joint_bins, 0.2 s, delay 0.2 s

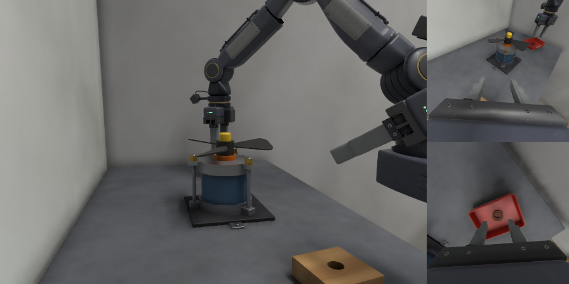R joints 21 36 -37 83 11 51 -3, 385 -563 76, 0 0 -100, -80 -60 0, 46. L joints 22 43 41 123 -42 -7 -23, 443 -36 157, 35 -77 -53, -91 -41 0, 56. Torso joints 486. Base. Camera 790 266 235, -42 -90 -15, -91 42 -1

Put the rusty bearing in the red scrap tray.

124 122 126 125 124 136 131 107 128 128 128 128 128 128 128 129 128 128 128 128
